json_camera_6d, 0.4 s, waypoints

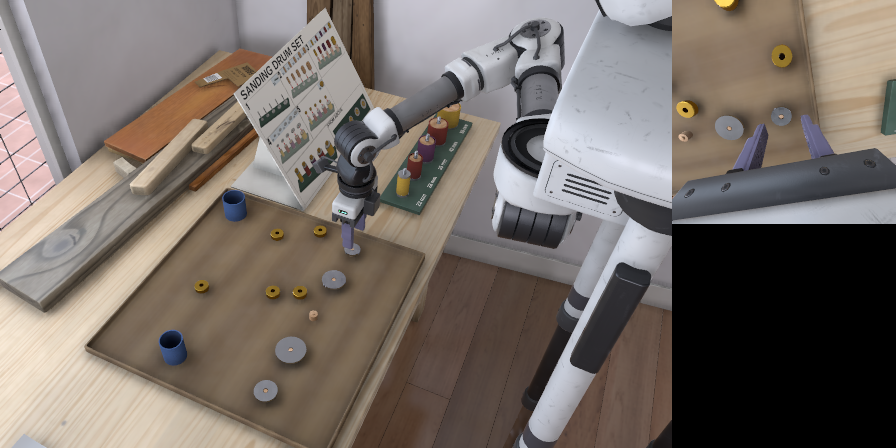R 36 18 1247, -1 71 70, 43 -63 64, 47. Base. Camera 952, 1 -71 -70
{"arm": {"position": [0.036, 0.018, 1.247], "rotation": [-0.902, -0.307, 0.304, 0.432, -0.632, 0.643], "gripper": 0.047}, "base": [0.000, 0.000, 0.000]}

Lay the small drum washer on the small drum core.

{"arm": {"position": [0.034, 0.033, 1.255], "rotation": [-0.896, -0.315, 0.312, 0.443, -0.627, 0.641], "gripper": 0.047}, "base": [0.000, 0.000, 0.000]}
